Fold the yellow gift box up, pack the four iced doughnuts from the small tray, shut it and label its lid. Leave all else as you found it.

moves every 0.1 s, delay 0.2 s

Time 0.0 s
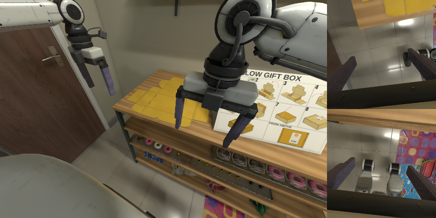C541 R525569299500600500589500454128e587518261 L427567359500600500589500454128e387505295 E528541

hold
R500497500 L500497500
R500491500e500491500 L500491500e500491500
R500483500e500483500 L500483500e500482500
R500477500e500478500 L500477500e500478500
R500474500e499477500 L500474500e501477500
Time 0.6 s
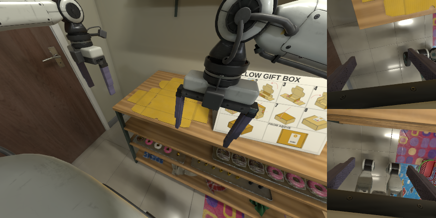C541 R525568299500600500589500454128e587519261 L427566359500600500589500454128e387506295 E528541

R500477500e500478500 L500477500e501478500
R500480500e500479500 L500479500e500480500
R500481500e500480500 L500481500e500481500
R500485500e501483500 L500486500e499483500
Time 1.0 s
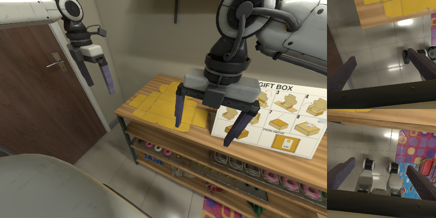C541 R525567299500600500589500454128e587518261 L427565359500600500589500454128e387504295 E528541

Re501490500 L500493500e498489500
hold
L500501500
hold
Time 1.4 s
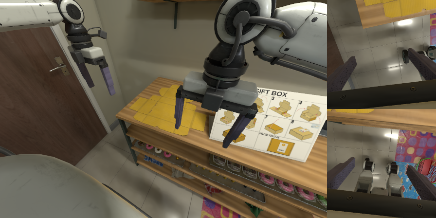C541 R525569299500600500589500454128e587519261 L427567359500600500589500454128e387505295 E528541

R500498500
R501499499499501501496 L501500499500500499484
R504505493493508504500e507498495 L510510489503498495500
R508511486487517508500e516504491 L520522477506496490500
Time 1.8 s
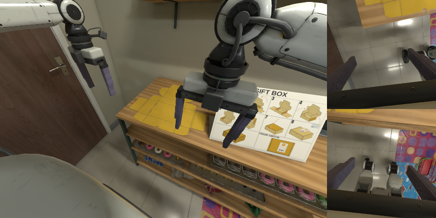C541 R525569299500600500589500454128e587518261 L427567359500600500589500454128e387505295 E528541

R508512483485519510500e519512491 L525523475506496488487
R507511486486516509500 L523517480503496489500
R506509489488514508496 L521512484500497490500
R505508490489513507500 L520509486499498491500e506573513
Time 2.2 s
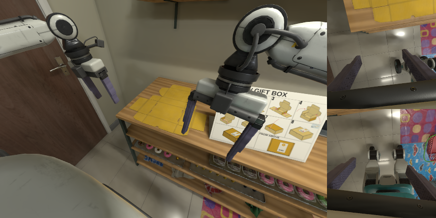C541 R527573294488598485577500437124e593521258 L434574351513599507590492457101e377520291 E528541

R506507489488514507496 L522509484498497490488e507550504
R507507486483520510500 L536509476495494484500e504538495
R506506485479525512495 L553506471491493478489e506536495
R506505486477527513500 L561501472488495477500e507523500
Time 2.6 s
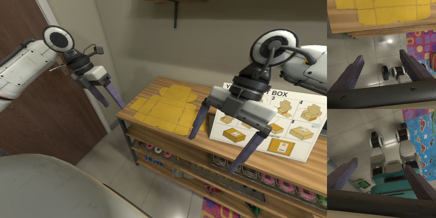C541 R530576288469590470559493419116e599528254 L446579343530595508589474463089e377550293 E528541

R506503488476527513496 L563495475487498480491e507508507
R506500492477526512500 L558490478487500485500e512498517
R506499495477524511496 L553488480487502489491e521505525
R506498498477524511500 L550488481488504494500e537519534
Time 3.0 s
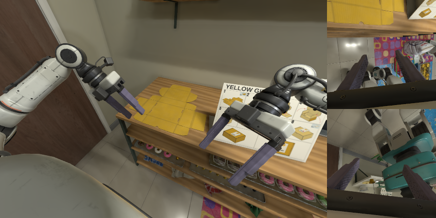C541 R533579283438568461525470408107e609539245 L473579331558581495579443476069e380560294 E528541

R506497501477525511495 L550488480489505499487e549521539
R508496503476525511500 L551491477491505505500e561511542
R509496505476524511495 L550496475494506512485e570502542
R511497509476525512500 L546507478500503519500
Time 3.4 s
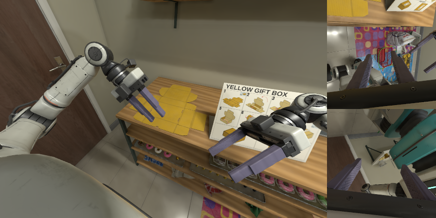C541 R535577282417546467502444417098e616547233 L493575323562575479574435483047e395565308 E528541

R513497512475525512495 L539520484507499526485e570476531
R514498513474525512500 L528530494515495527500e554463523
R515499515474524512495 L516538504522493525483e541461515
R517500517474524512500 L508546511528493519500e532468508
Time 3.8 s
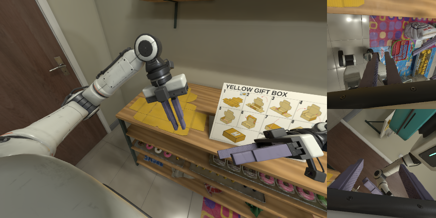C541 R541576287402518494487413452088e621553220 L514580313532593479591464480017e427561325 E528541

R518500518473524512494 L505550515531495513500e527474504
R519502519473524513500 L502535511523497507500e518484502
R519504520473524514493 L500514505e507496500
R519505521474523514500 L499503501501500500500e500498500
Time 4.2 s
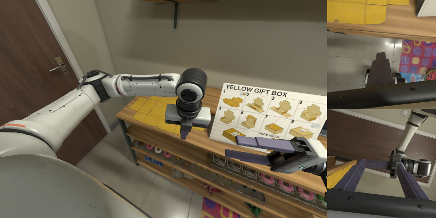C541 R549576295404504526495400496077e624554206 L518599318505597522598499481000e444546329 E528541

R519506521474523514493 Le499499500
R520507520473523514500
R520508519474523514493
R520509518474524515500
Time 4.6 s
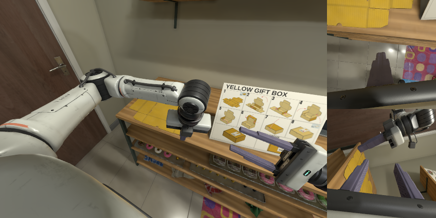C541 R557578304419502558523409534063e625553196 L518601319504597526598500482000e446544329 E528541

R521511517474525515491
R522512515475525514500
R523514513475525513491
R526517510475526512500
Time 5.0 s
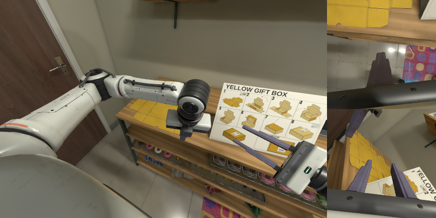C541 R567583311444514581558436551047e625550189 L518601318505597525598500482000e446545329 E528541

R529520506475526511500
R521516502482518507500
R509507500492507502500
hold
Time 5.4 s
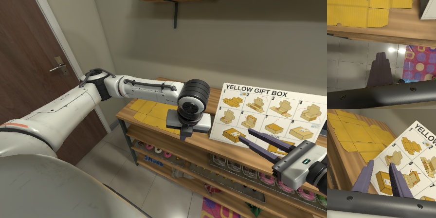C541 R577589315469536588583465543038e626544189 L518601319505597525598500482000e446545329 E528541

hold
R515511498489511503490e500499504
R532523494477522506481e501493510
R536526488472524506500e502487515
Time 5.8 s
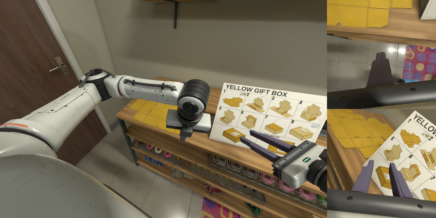C541 R580592315476543587588471539038e626542190 L518601318505597525598500482000e446545329 E528541

R537523482472524505472e501485517 Le500501500
R536518475471523505500
R534511470470522506483
R530499464469522507500
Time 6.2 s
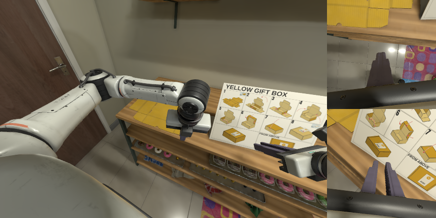C541 R594601310497571570598489515017e626538196 L518601318505597525598500482000e446545329 E528541

R523489463471520507500
R512490476482512505500
R504496492
hold
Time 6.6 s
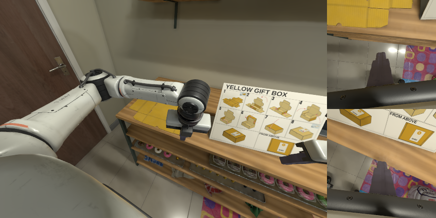C541 R607601294505596528599500483000e626531202 L518601318505597525598500482000e446545329 E528541

hold
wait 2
B500500502
B500500507
B500500514
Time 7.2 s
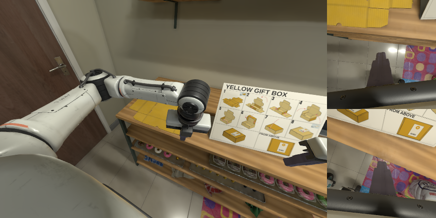C541 R608601293505596526598500482000e626530203 L518601318505597525598500482000e446545329 E528541

B500500521
B500500529
R499500501 B500500536
B500500542
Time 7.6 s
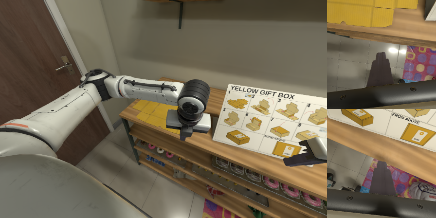C541 R608601293505596526598500482000e626530203 L518601318505597525598500482000e446545329 E528541

B500500548
L499500500 B500500554
B500500560
B500500565
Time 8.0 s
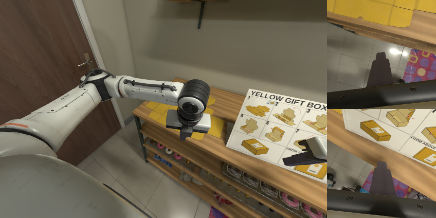C541 R608601293505596526598500482000e626530204 L518601319505597525598500482000e446545329 E528541

B500500569
B500500572
B500500575
R499500501 B500500578
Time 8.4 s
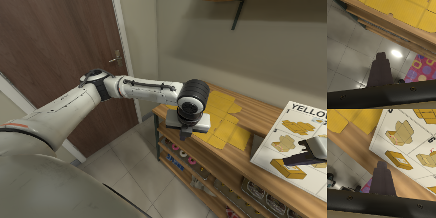C541 R608601293505596526598500482000e626530208 L518601319505597525598500482000e442545328 E528541

B500500580
B500500581
B500500581
B500500581
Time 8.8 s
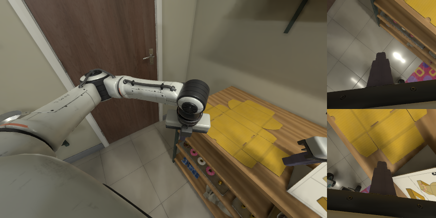C541 R607601293505597526598500482000e626530204 L518601318505597525598500482000e445545329 E528541

B500500580
B500500579
B500500576
B500500573
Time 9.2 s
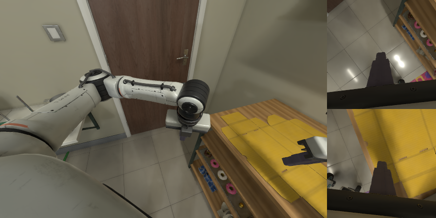C541 R608601293505597526598500482000e626530204 L518601318505597525598500482000e445545329 E528541

B500500570
B500500566
B500500561
R501500499 B500500556
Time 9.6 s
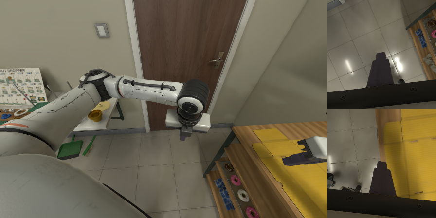C541 R608601293505597526598500482000e626530208 L518601318505597525598500482000e442545328 E528541

R501500499500500500500 B500500550
B500500544
B500500538
B500500531
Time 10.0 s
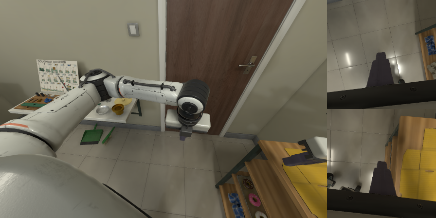C541 R608601293505597526598500482000e626530204 L518601318505597525598500482000e445545329 E528541

L501500500 B500500524
R501500499 B500500517
L501500500 B500500510
B501500503
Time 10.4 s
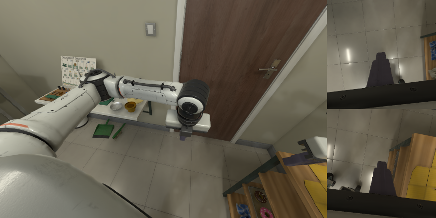C541 R608601293505597526598500482000e626530204 L518601318505597525598500482000e445545329 E528541

B506500500
B514500499
B523500500
B531500500
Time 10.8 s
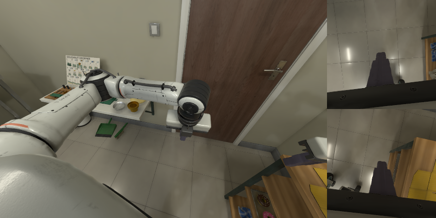C541 R608601293505596526598500482000e626530204 L518601319505597526598500482000e446545330 E528541

B539500500
R500500500 B545500500
B551500501
B556500501
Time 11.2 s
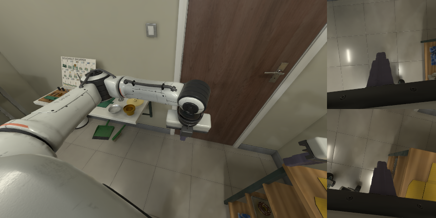C541 R608601293505596526598500482000e627530206 L518601319505597526598500482000e447545332 E528541

B561500500
B564500500
B566500500
L500500500 B568500501
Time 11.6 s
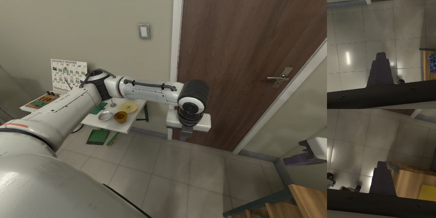C541 R608601293505596526598500482000e626530204 L518601319505597525598500482000e446545329 E528541

B568500501
B568500500
B566500500
B563500500
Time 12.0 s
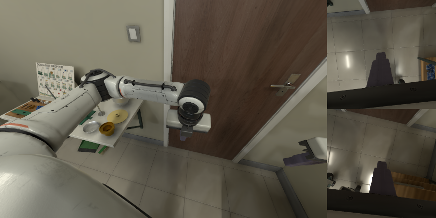C541 R608601293505597526598500482000e626530203 L518601318505597525598500482000e446545329 E528541

B560500500
B556500500
B550500501
B544500501
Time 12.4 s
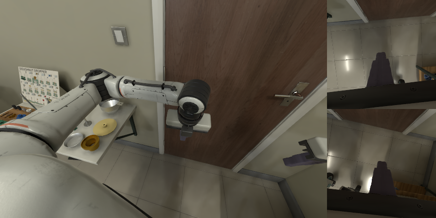C541 R608601293505597526598500482000e626530203 L518601318505597525598500482000e446545329 E528541

B537500500
B530500500
B522500500
B514500500
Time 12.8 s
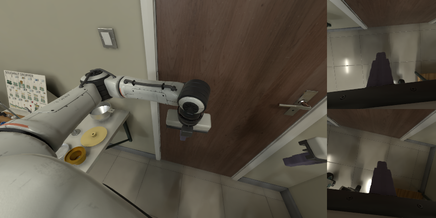C541 R608601293505597526598500482000e626530205 L518601318504597525598500482000e447545331 E528541

hold
B500500497
B499500491
B500500485
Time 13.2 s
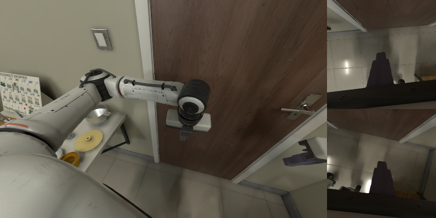C541 R608601293505597525598500482000e626530203 L518601318504597525598500482000e446545329 E528541

B501500478
R501500500 B501500472
R501500499 B500500465
B500500459
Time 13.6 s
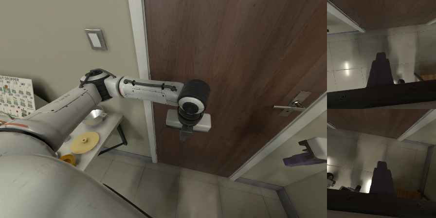C541 R608601293505597526598500482000e626530203 L518601318505597525598500482000e446545329 E528541

L501500499 B500500454
B500500449
B500500444
R500500499 B500500439
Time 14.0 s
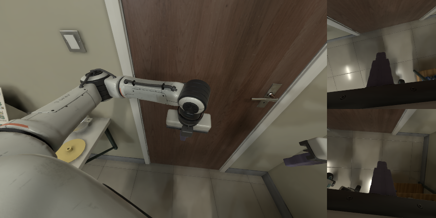C541 R608601293505597526598500482000e626530201 L518601318505597525598500482000e448545330 E528541

B500500435
B500500431
B500500427
L501499500 B500500424
